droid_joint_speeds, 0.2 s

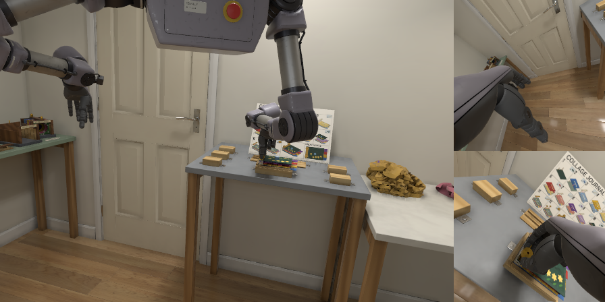R joints -20 9 111 -10 -58 32, 363 -349 77, 0 1 -100, 92 -40 -1, 17, tips 16 31 124, 22 63 126, 5 62 125, -12 42 56, -28 39 51. L joints -49 55 142 4 -55 53, 291 343 216, 0 0 -100, -100 0 0, 96, tips 15 12 123, 26 -105 124, 5 -106 125, -16 -106 122, -40 -102 103. Torso joints 757. Base. Camera -815 146 400, 93 -26 -24, -26 -96 7

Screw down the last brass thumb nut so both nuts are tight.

[0.37, -0.58, -0.39, -1.35, -0.79, 1.83, 0.97, 0.000, 0.000, 0.000, 0.000, 0.000, 0.000, 0.000, 0.000, 0.000, 0.000, 0.000, 0.000, 0.000, 0.000, 0.000, -0.03, 0.05, 0.00, -0.03, 0.03, 0.06, 0.00, 0.000, 0.000, 0.000, 0.000, 0.000, 0.000, 0.000, 0.000, 0.000, 0.000, 0.000, 0.000, 0.000, 0.000, 0.000, 0.000, 0.000, 0.000, 0.00]
